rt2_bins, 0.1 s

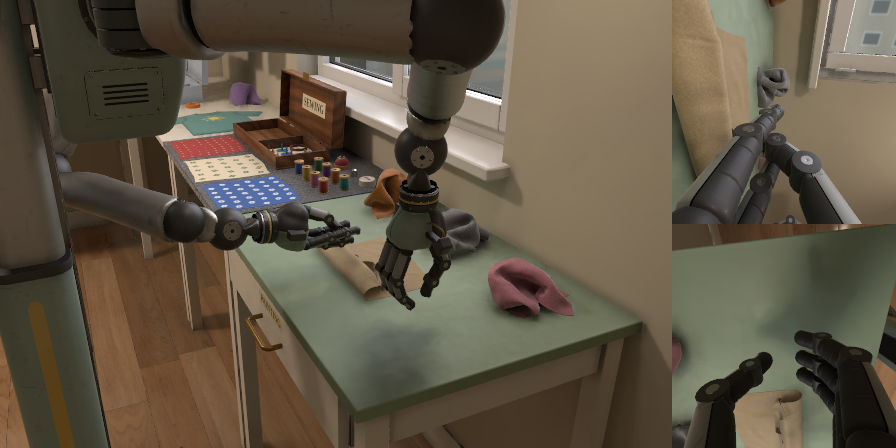R 433 -260 845, 0 1 -100, -100 2 0, 24, tips 0 -22 145, 23 20 147, 0 20 146, -23 20 146. L 429 -2 862, 99 0 -14, 14 -1 99, 0, tips 0 -24 137, 23 -9 155, 0 -33 156, -23 -4 155. Base. Camera -33 -996 1327, 38 84 -39, 91 -41 -1

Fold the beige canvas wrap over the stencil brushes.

0 128 128 128 128 128 128 206 128 128 128 128 128 128 128 128 128 128 128 128 129 127 127 128 128 128 255 128 127 128 128 128 128 128 128 127 128 128 128 128 128 128
